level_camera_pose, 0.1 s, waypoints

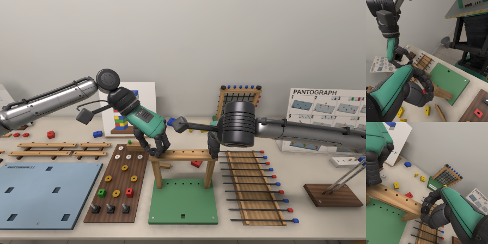R 91 362 299, 1 100 0, 12 0 99, 18, tips 15 31 124, 24 63 125, 6 64 125, -10 42 56, -22 42 51. L -89 361 299, 0 100 1, -94 0 35, 19, tips 15 -29 124, 24 -63 125, 6 -62 125, -10 -43 56, -22 -42 51. Base. Head 0 35. Camera 1355, 0 64 77, 100 0 0
R523591325501600500512500599018t500500500i500500500m500500500r500500500l500500500 L478590325500600501406500535019t500500500i500500500m500500500r500500500l500500500 B500500500 E500500

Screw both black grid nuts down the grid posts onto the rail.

R523590325500600500486500599019t500499500i500501500m500502500r500499501 L478590325500600501400500507020t500500499i500499500m500499500 E496502
